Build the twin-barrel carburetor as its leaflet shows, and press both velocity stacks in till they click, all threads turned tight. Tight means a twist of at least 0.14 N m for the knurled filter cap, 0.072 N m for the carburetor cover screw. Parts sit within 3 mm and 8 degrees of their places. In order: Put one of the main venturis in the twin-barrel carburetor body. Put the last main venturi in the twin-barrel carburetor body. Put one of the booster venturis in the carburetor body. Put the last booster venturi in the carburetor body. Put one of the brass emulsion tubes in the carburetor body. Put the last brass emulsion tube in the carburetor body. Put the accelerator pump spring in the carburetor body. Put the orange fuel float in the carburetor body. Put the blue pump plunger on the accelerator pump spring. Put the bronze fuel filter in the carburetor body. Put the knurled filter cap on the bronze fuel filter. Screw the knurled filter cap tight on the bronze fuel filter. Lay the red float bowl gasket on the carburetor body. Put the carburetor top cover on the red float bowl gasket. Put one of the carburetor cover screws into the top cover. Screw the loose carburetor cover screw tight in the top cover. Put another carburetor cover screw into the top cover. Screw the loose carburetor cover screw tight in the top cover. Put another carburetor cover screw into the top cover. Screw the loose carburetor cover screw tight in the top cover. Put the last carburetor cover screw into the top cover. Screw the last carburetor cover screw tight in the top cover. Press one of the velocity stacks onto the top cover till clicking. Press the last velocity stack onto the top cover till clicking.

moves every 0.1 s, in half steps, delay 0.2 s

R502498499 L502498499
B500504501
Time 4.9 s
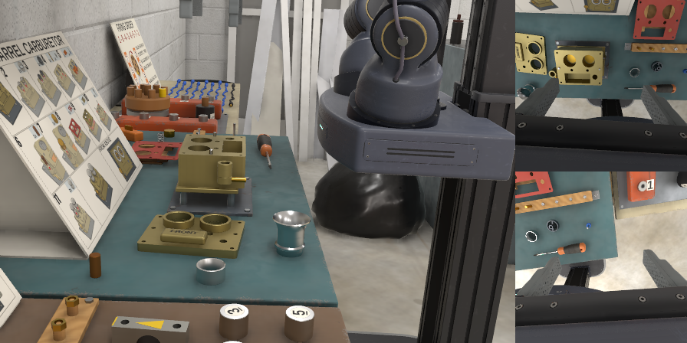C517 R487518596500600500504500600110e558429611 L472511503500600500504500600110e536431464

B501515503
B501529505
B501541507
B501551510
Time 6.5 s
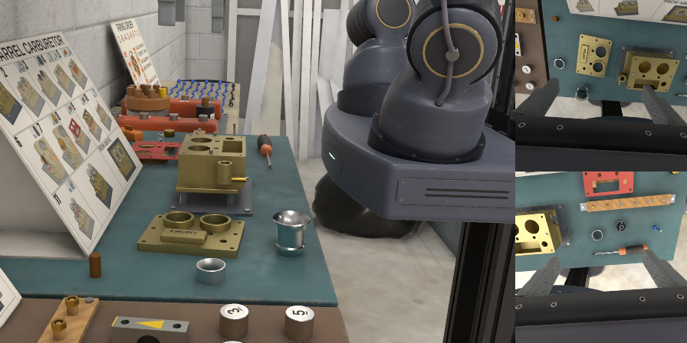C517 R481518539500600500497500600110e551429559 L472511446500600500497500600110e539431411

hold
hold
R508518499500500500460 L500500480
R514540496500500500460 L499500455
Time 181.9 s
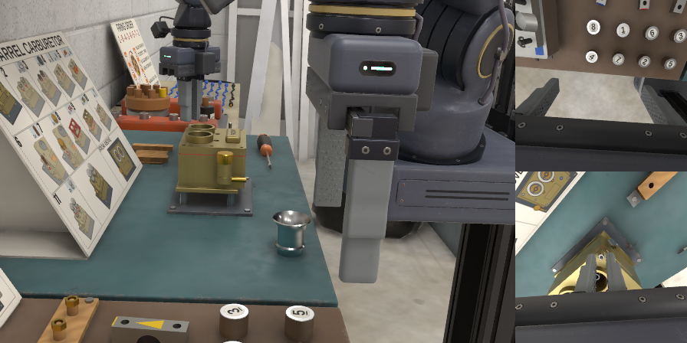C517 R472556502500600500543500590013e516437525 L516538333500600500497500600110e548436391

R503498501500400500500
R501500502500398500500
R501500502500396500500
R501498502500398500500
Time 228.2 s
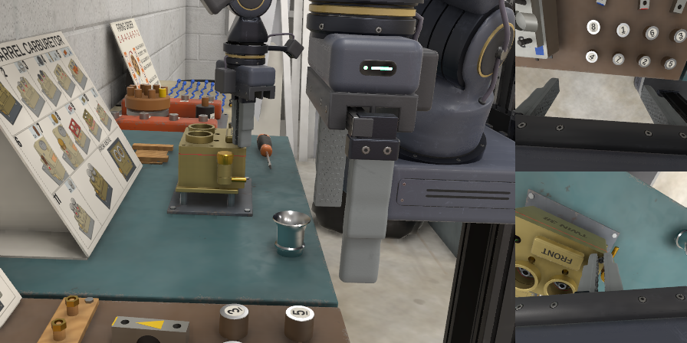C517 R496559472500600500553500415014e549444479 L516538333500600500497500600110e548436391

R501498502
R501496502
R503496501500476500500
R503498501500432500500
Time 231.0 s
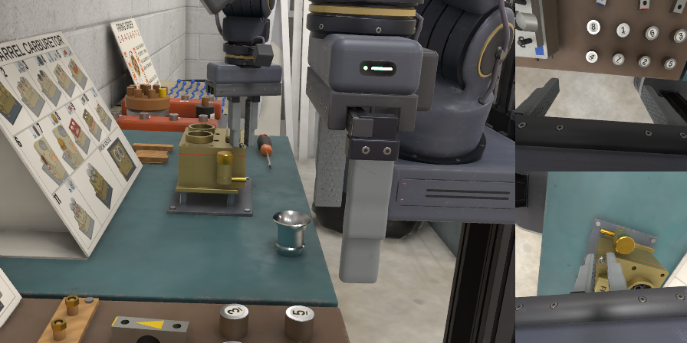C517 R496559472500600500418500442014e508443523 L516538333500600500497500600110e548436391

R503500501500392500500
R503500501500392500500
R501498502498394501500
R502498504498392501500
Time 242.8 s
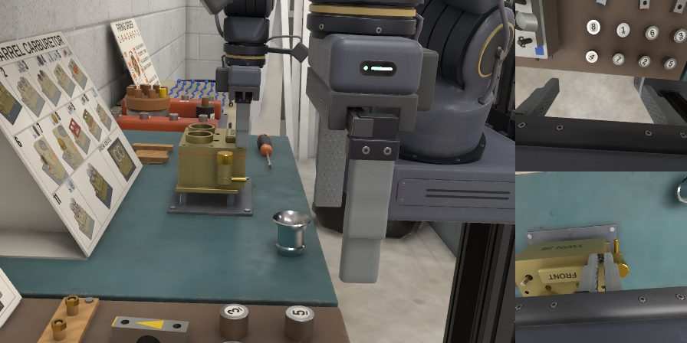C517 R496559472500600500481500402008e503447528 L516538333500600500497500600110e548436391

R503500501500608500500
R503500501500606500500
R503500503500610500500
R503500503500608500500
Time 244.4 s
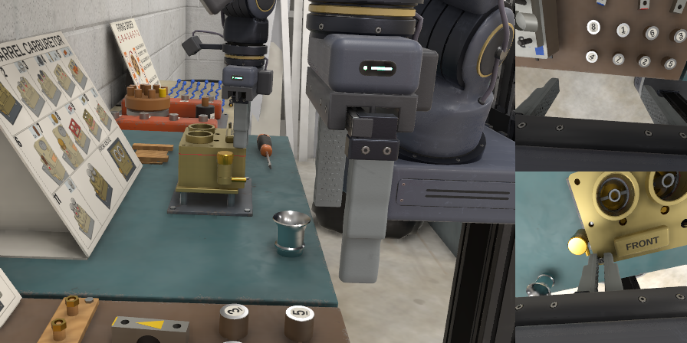C517 R496560472500600500535500594008e528436503 L516538333500600500497500600110e548436391

R504500500500606500500
R504500500499608498500
R504500500499608498500
R504500500500608500500
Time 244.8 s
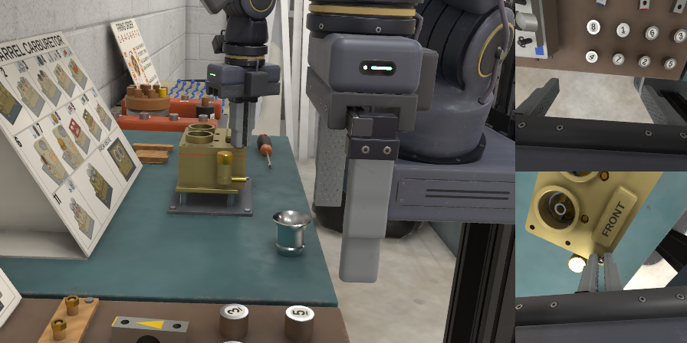C517 R496560472500600500592500539008e536437495 L516538333500600500497500600110e548436391

R504500500500606500500
R504500500500608500500
R504500500500608500500
R503500501500606500500
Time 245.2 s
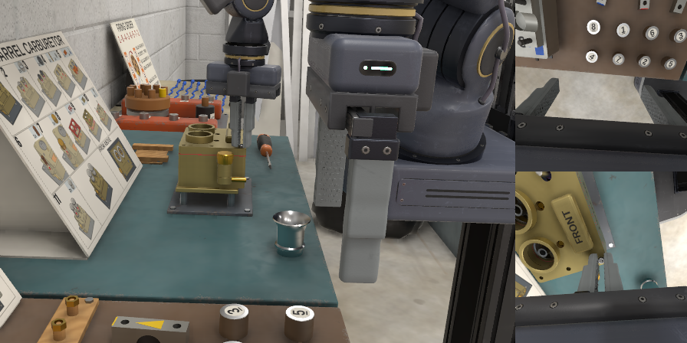C517 R496560472500600500591500458008e543440486 L516538333500600500497500600110e548436391

R502498499500582500500
R502498499500538500500
hold
hold
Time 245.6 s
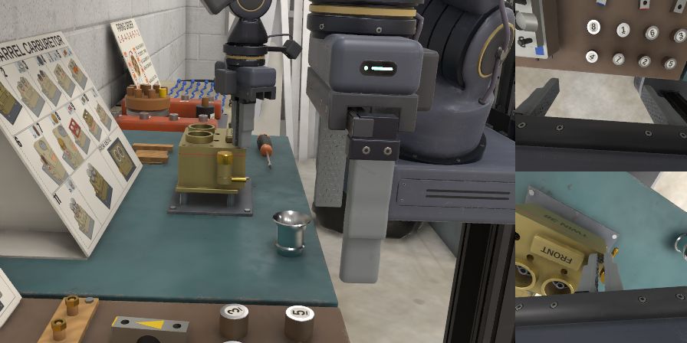C517 R496560472500600500553500415008e549443480 L516538333500600500497500600110e548436391

R503498501500500500510
R503498501500498500507
hold
hold
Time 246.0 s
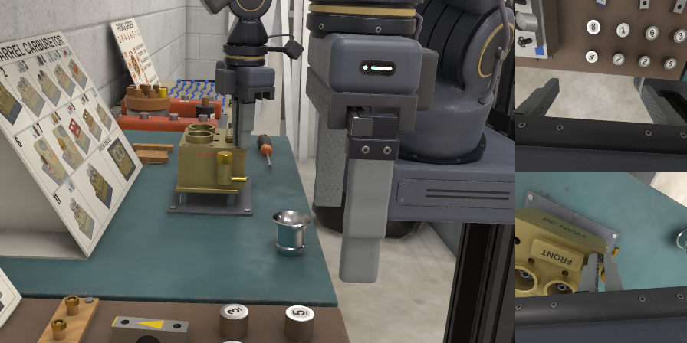C517 R496560472500600500552500415008e549443480 L516538333500600500497500600110e548436391

R503500501500492500500
R501500502500454500500
R502500504500414500500
R502500504498396501500
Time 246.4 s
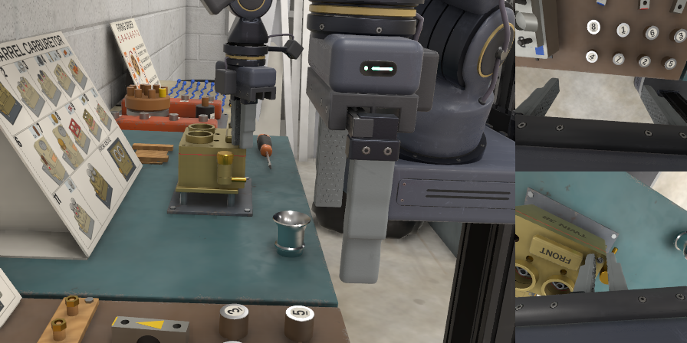C517 R496560471500600500565500424015e547442481 L516538333500600500497500600110e548436391

R503500501498392501500
R503498501500392500500
R501498502500394500500
R501498502500392500500
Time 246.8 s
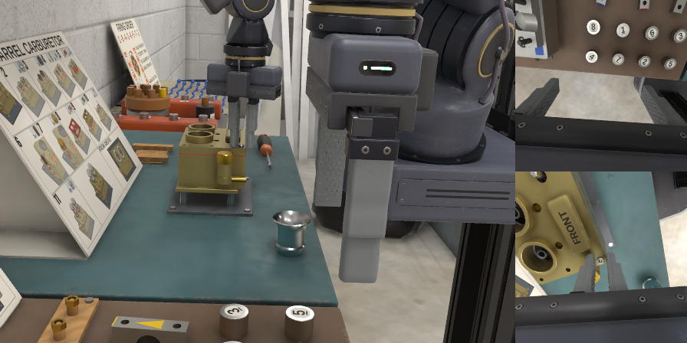C517 R496560472500600500600500495015e540438490 L516538333500600500497500600110e548436391

R501498502500390500500
R503498501500394500500
R503500501500394500500
R502500504500394500500
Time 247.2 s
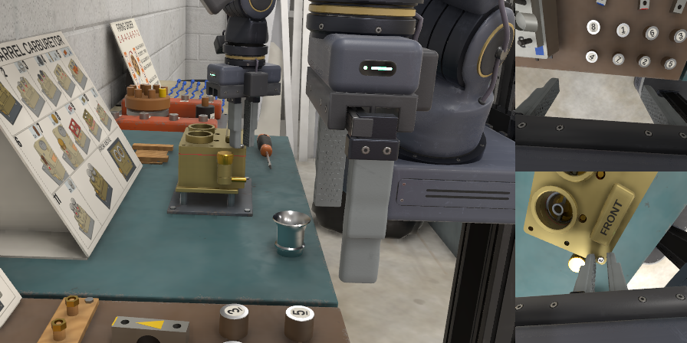C517 R496560472500600500571500570015e533437498 L516538333500600500497500600110e548436391

R502498504500392500500
R503498501500392500500
R503500501500392500500
R501500502500392500500
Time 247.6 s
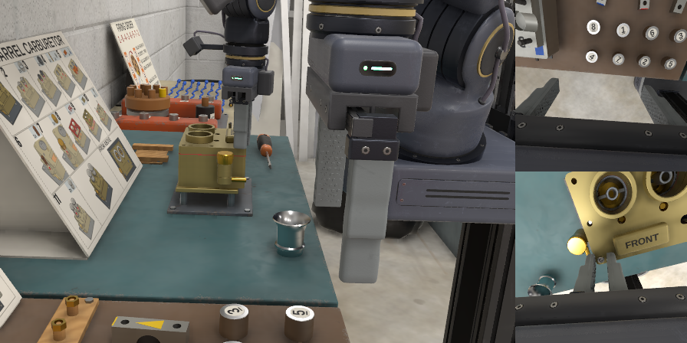C517 R496560472500600500497500600015e526436506 L516538333500600500497500600110e548436391

R501498502500394500500
R501498502500392500500
R503498503500394500500
R503500501500394500500
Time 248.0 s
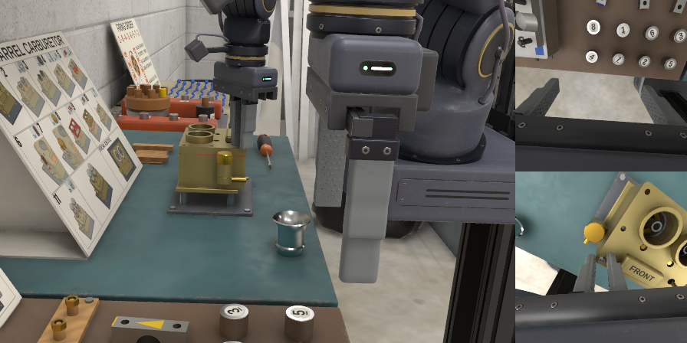C517 R496560472500600500424500565015e519438513 L516538333500600500497500600110e548436391

R503500501500392500500
R502500504500394500500
R502498504500394500500
R503498501500396500500
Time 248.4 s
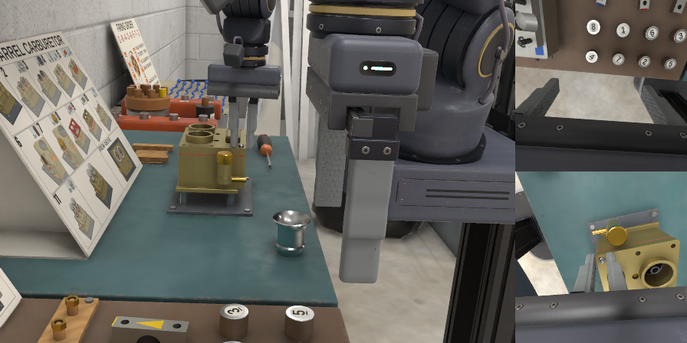C517 R496560472500600500401500488015e512441520 L516538333500600500497500600110e548436391

R503500501500394500500
R501500502500392500500
R501500502500392500500
R503500501500394500500
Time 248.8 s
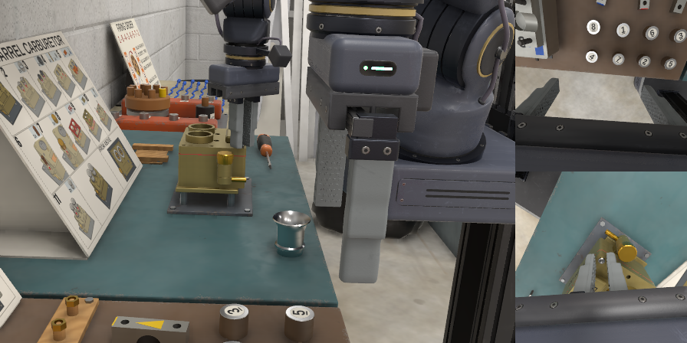C517 R496560472500600500441500419015e505445526 L516538333500600500497500600110e548436391

R503498501500394500500
R501498502500392500500
R501500502498392501500
R503500503498392501500
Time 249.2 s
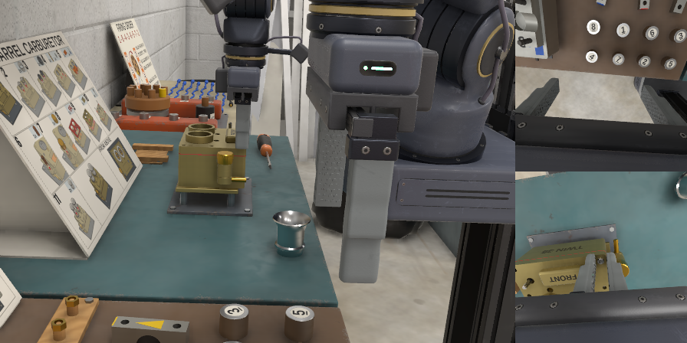C517 R496560472500600500518500402015e500450531 L516538333500600500497500600110e548436391

R503500503500398500500
R501498502500438500500
hold
hold
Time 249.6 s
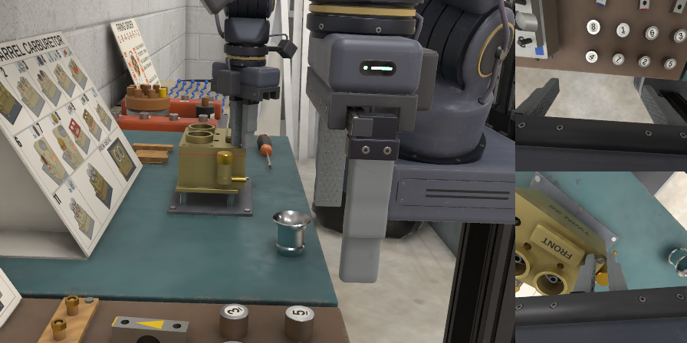C517 R496560472500600500576500435015e496455535 L516538333500600500497500600110e548436391

hold
R503500501500500500486
hold
hold
hold
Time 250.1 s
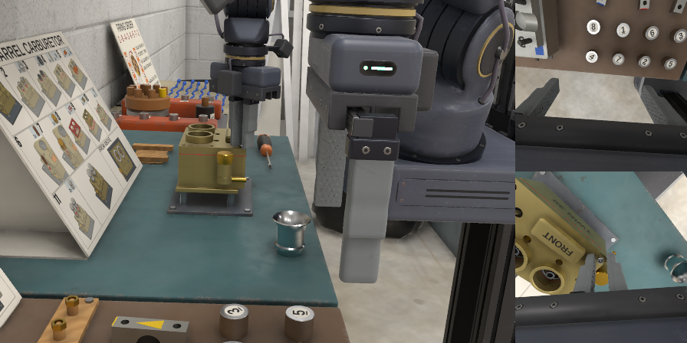C517 R496560472500600500577500436010e495455535 L516538333500600500497500600110e548436391

hold
hold
R503498501500526500500
R503498501500568500500
R503498501500598500500
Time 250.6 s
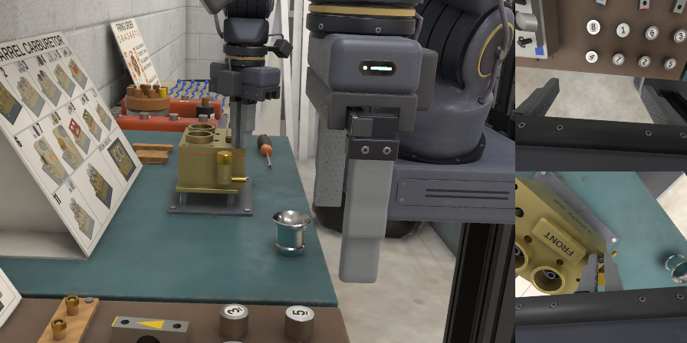C517 R496560472500600500572500430008e496454534 L516538334500600500497500600110e548436391

R503498501498608501500
R503498501498606501500
R503498501500610500500
R503498501500606500500
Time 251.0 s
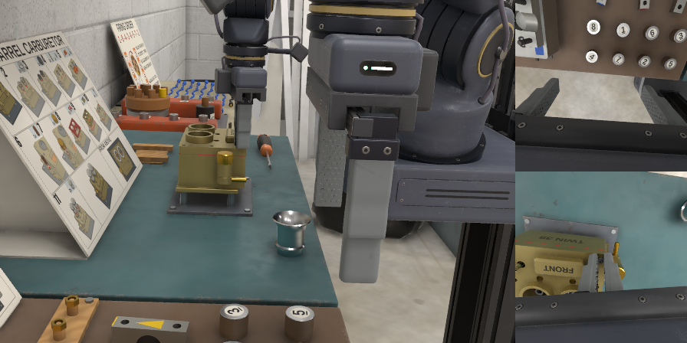C517 R496560472500600500502500400008e501449530 L516538333500600500497500600110e548436391

R503498501500606500500
R503498501500608500500
R503498501500610500500
R503498501500606500500
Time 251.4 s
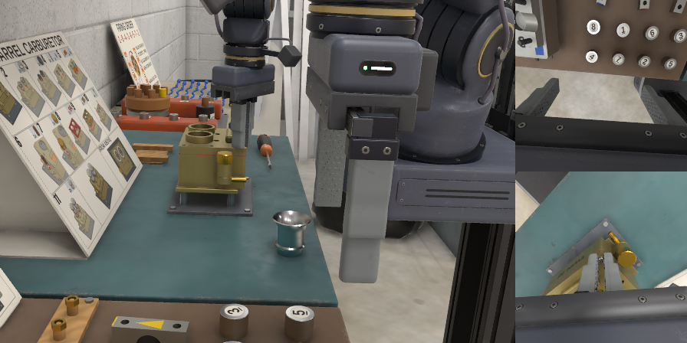C517 R496560472500600500428500431008e507444524 L516538333500600500497500600110e548436391

R503498501500606500500
R503498501500608500500
R503498503500608500500
R503498503500608500500
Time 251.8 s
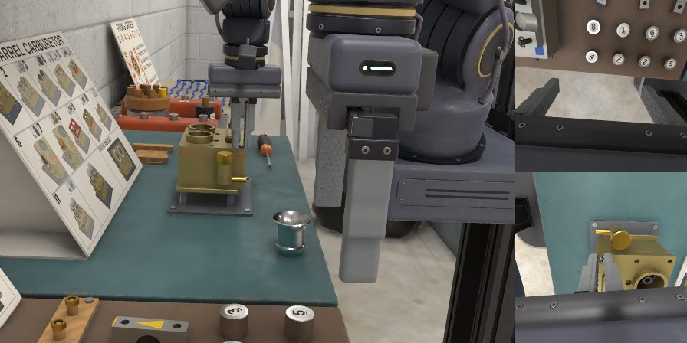C517 R496560472500600500400500506008e513440518 L516538333500600500497500600110e548436391

R503498503500608500500
R503498503500606500500e535488464
R505498502500610500500
R505498502500608500500
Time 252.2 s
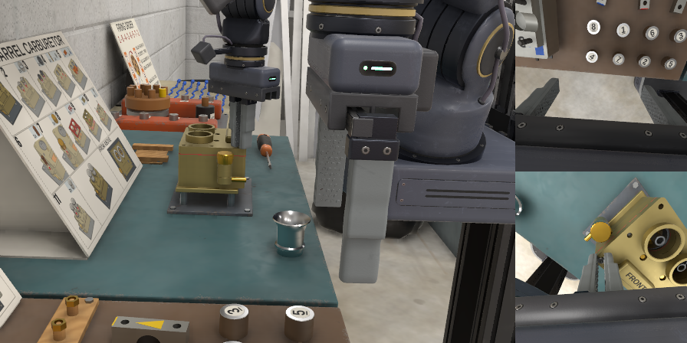C517 R496560472500600500437500577008e520438511 L516538333500600500497500600110e548436391

R504498500500606500500
R504498500500608500500
R504498500500610500500
R504498500500606500500
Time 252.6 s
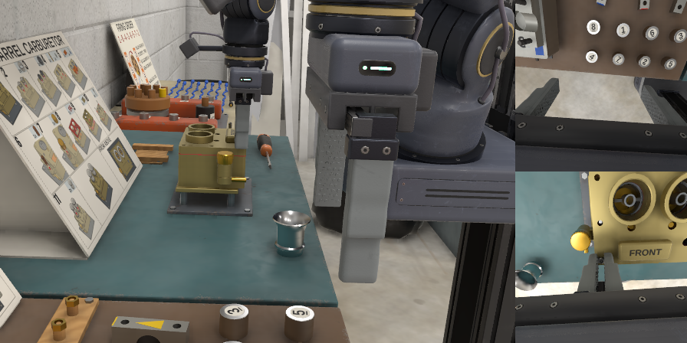C517 R496560472500600500514500599008e527436504 L516538334500600500497500600110e548436391

R504498500500606500500
R504498500500608500500
R504498500498608501500
R504498500498608501500
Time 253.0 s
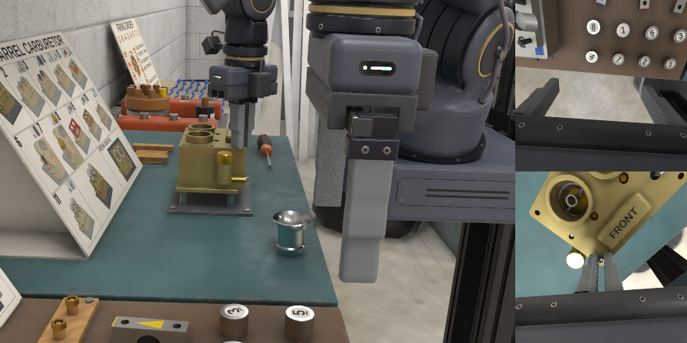C517 R496560472500600501582500557008e534437496 L516538333500600500497500600110e548436391

R504498500499608498500
R503498501499604498500
R503498501500606500500
R503498503500610500500
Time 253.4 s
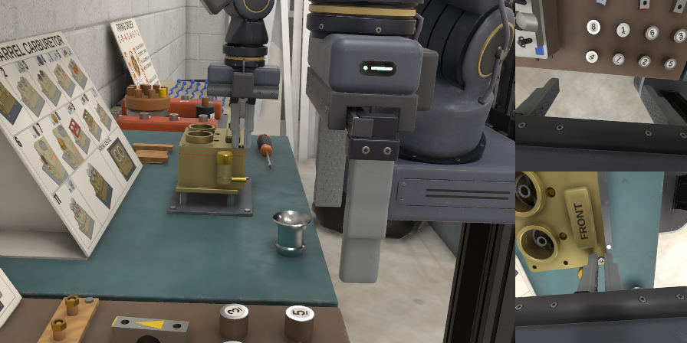C517 R496560472500600500598500479008e541439488 L516538333500600500497500600110e548436391

R503498503500610500500
R505500502500582500500
R503500501500538500500
hold
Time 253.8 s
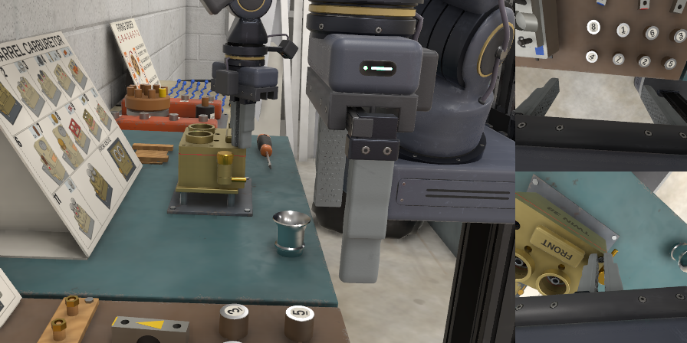C517 R496560472500600500557500418008e549443480 L516538333500600500497500600110e548436391

hold
R503500501500500500510
R503500501500500500507
hold
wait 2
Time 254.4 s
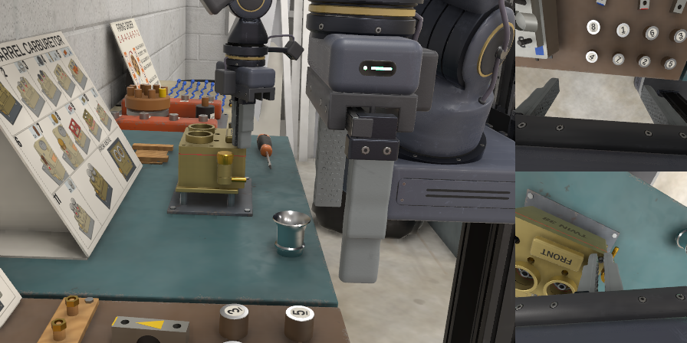C517 R496560472500600500553500415008e549444479 L516538333500600500497500600110e548436391

hold
R503496501
R503488501
R502478504
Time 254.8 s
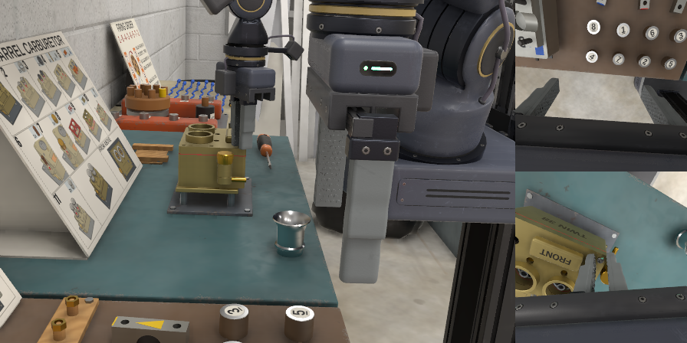C517 R496560471500600500553500415015e549443479 L516538333500600500497500600110e548436391

R502476504
R501480502500492500500
R503488501500454500500
R501494502500412500500
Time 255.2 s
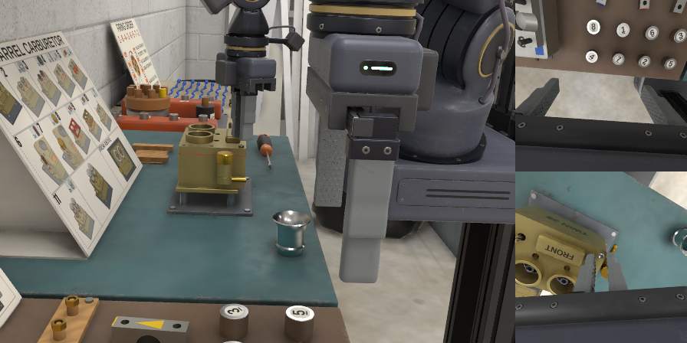C517 R496555472500600500555500416015e551442481 L516538333500600500497500600110e548436391

R502496504500394500500
R501496502500394500500
R503496501500392500500
R502494504500396500500
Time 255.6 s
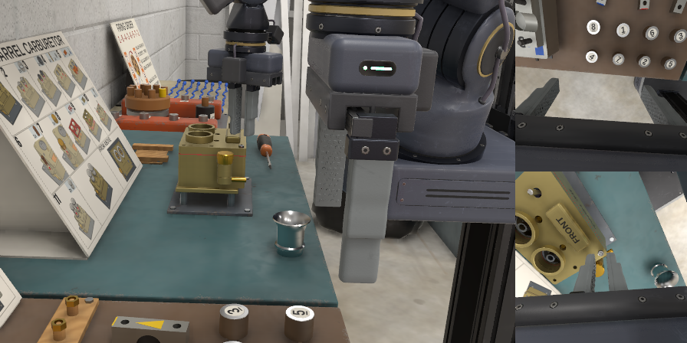C517 R496554472500600500597500474015e545437490 L516538334500600500497500600110e548436391

R499488513500424500500
R496484521500454500500
R494486533500466500500
R492492542500466500500
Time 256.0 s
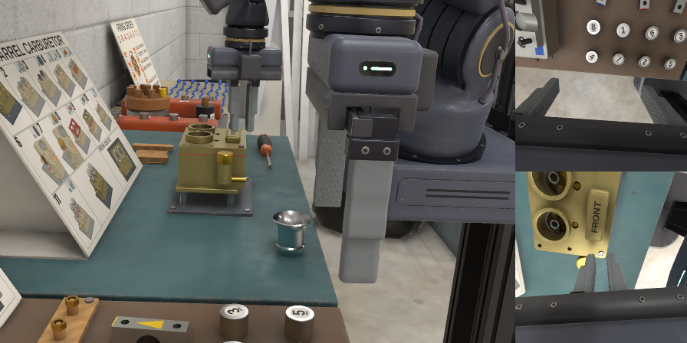C517 R496552474500600500595500532015e540434498 L516538333500600500497500600110e548436391

R488496550500464500500
R486500560500464500500
R485502569500464500500
R483504574500464500500
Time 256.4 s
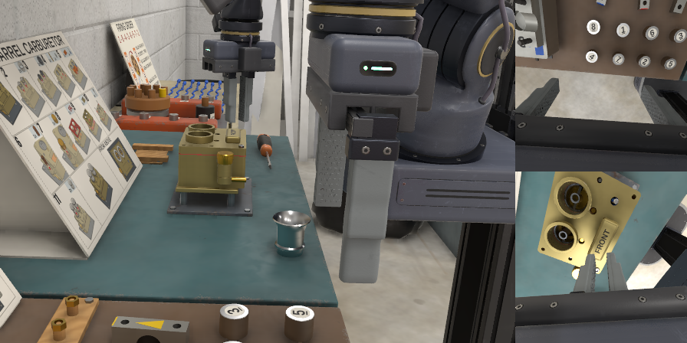C517 R493551485500600500582500557015e536431507 L516538333500600500497500600110e548436391

R481506579500462500500
R479508585500462500500
R479510589500464500500
R477512592500464500500
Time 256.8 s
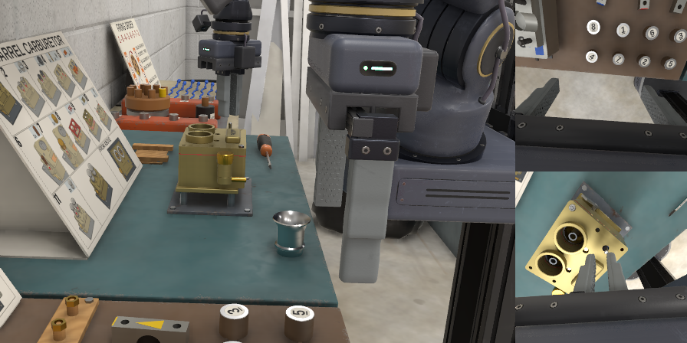C517 R488553502500600500563500578015e530431520 L516538333500600500497500600110e548436391

R477514592501464502500
R477516596503464501500
R476518599502464499500
R476518594500464500500
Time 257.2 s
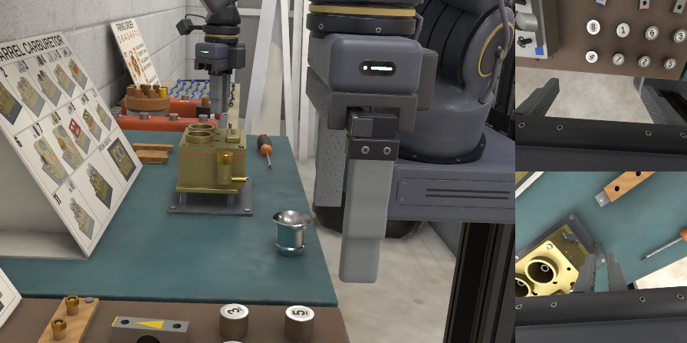C517 R483556522500600500539500592015e524432533 L516538333500600500497500600110e548436391

R476520594501464502500
R476520594501462502500
R477520590500462500500
R479522589500462500500
